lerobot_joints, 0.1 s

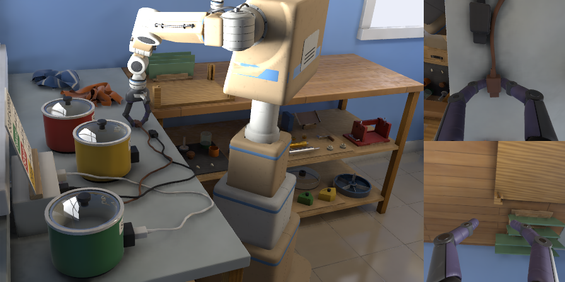R joints 114 47 -126 63 -79 19 54, 450 -512 210, 5 -5 -100, 65 76 0, 58, tips 0 -37 146, 0 37 146. L joints 86 0 -125 61 -54 10 38, 457 125 19, 5 -2 -100, 48 88 0, 19, tips 0 17 145, 0 -18 146. Torso joints 587. Base. Camera -420 1415 738, 36 -82 -45, -90 -43 6
{"right_j1.pos": 113.8, "right_j2.pos": 47.3, "right_j3.pos": -125.7, "right_j4.pos": 62.8, "right_j5.pos": -78.6, "right_j6.pos": 18.7, "right_j7.pos": 53.8, "right_grip.pos": 46, "right_thumb_x.pos": 0.0, "right_thumb_y.pos": -37.3, "right_thumb_z.pos": 146.1, "right_index_x.pos": 0.0, "right_index_y.pos": 37.2, "right_index_z.pos": 146.4, "left_j1.pos": 86.3, "left_j2.pos": 0.4, "left_j3.pos": -124.9, "left_j4.pos": 61.2, "left_j5.pos": -54.2, "left_j6.pos": 10.0, "left_j7.pos": 37.6, "left_grip.pos": 15, "left_thumb_x.pos": 0.0, "left_thumb_y.pos": 17.1, "left_thumb_z.pos": 145.1, "left_index_x.pos": 0.0, "left_index_y.pos": -18.5, "left_index_z.pos": 146.0, "t1.pos": 587.4, "forward.pos": 0.0, "left.pos": 0.0, "turn_left.pos": 0.0}

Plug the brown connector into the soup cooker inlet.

{"right_j1.pos": 113.7, "right_j2.pos": 47.3, "right_j3.pos": -125.6, "right_j4.pos": 62.9, "right_j5.pos": -78.6, "right_j6.pos": 18.7, "right_j7.pos": 53.9, "right_grip.pos": 46, "right_thumb_x.pos": 0.0, "right_thumb_y.pos": -37.5, "right_thumb_z.pos": 146.1, "right_index_x.pos": 0.0, "right_index_y.pos": 37.0, "right_index_z.pos": 147.1, "left_j1.pos": 88.7, "left_j2.pos": 4.3, "left_j3.pos": -120.9, "left_j4.pos": 65.6, "left_j5.pos": -58.6, "left_j6.pos": 8.0, "left_j7.pos": 48.4, "left_grip.pos": 3, "left_thumb_x.pos": 0.0, "left_thumb_y.pos": -11.7, "left_thumb_z.pos": 130.2, "left_index_x.pos": 0.0, "left_index_y.pos": 23.1, "left_index_z.pos": 121.0, "t1.pos": 587.8, "forward.pos": 0.2, "left.pos": 0.2, "turn_left.pos": 0.0}
